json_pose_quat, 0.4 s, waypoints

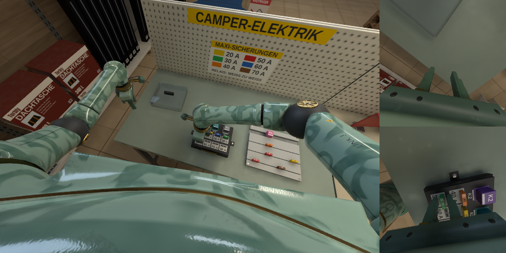R 362 10 50, 0 1 -100, 99 -13 0, 23. L 482 384 96, 0 0 -100, -93 -37 0, 40. Base. Camera 82 11 686, 47 8 -88, 17 -99 0
{"right": {"position": [0.362, 0.010, 0.050], "rotation": [0.004, -0.753, -0.658, -0.002], "gripper": 0.023}, "left": {"position": [0.482, 0.384, 0.096], "rotation": [0.000, 0.827, -0.562, 0.000], "gripper": 0.040}, "base": [0.000, 0.000, 0.000]}

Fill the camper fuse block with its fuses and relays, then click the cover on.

{"right": {"position": [0.360, -0.002, 0.077], "rotation": [0.005, -0.753, -0.658, -0.002]}}
